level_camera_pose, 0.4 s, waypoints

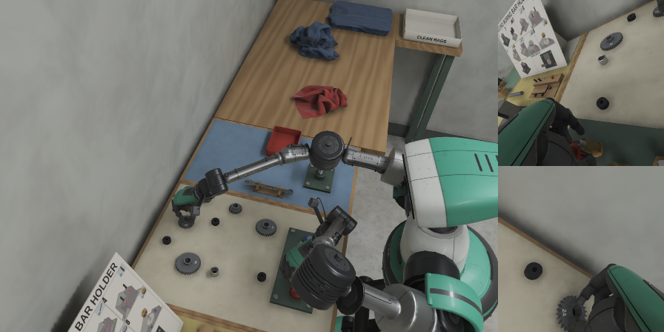R -156 1118 908, 0 100 0, -93 0 38, 7, tips 15 31 124, 16 61 124, 6 44 65, -10 41 58, -21 40 53. L 172 1088 697, -1 100 -2, 90 1 43, 19, tips 16 -23 124, 15 -71 126, 6 -43 74, -10 -40 65, -22 -40 58. Base. Camera 1142, 3 70 72, 100 -4 0
R461779477500600500407500538007t500500500i500500500m500500500r500500500l500500500 L543772424499600498590501543019t500500500i500500500m500500500r500500500l500500500 B500500500

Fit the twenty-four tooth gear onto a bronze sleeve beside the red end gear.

R462768477500600500407500538000t501512497i502489497m500501498r500501498l500500499 L533756422490600498594510531019i500501500l501501502
